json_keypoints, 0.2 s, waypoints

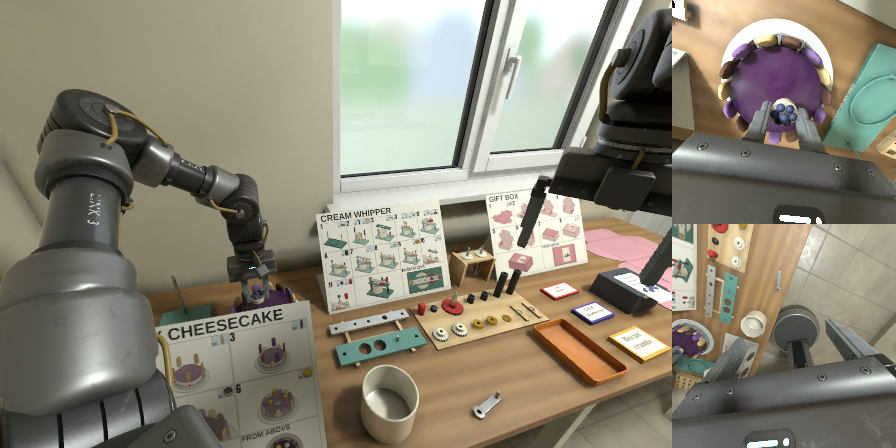R 528 0 1167, 0 0 -100, 0 -100 0, 110. L 394 558 859, -1 0 -100, -86 51 1, 35. Base. Camera 121 58 1357, 67 57 -47, 64 -77 0
{"right": {"points": [528.0, 0.5, 1287.2, 528.0, 65.4, 1167.2, 527.9, -64.6, 1167.3]}, "left": {"points": [394.9, 557.0, 979.2, 369.7, 571.6, 859.6, 417.3, 543.6, 858.9]}, "base": [0.0, 0.0, 0.000]}

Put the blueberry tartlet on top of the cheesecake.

{"right": {"points": [527.3, 1.1, 1287.7, 527.3, 66.1, 1167.7, 527.2, -63.9, 1167.7]}, "left": {"points": [404.0, 551.8, 972.9, 380.6, 565.6, 853.0, 426.8, 538.4, 852.8]}, "base": [0.0, -0.3, 0.000]}
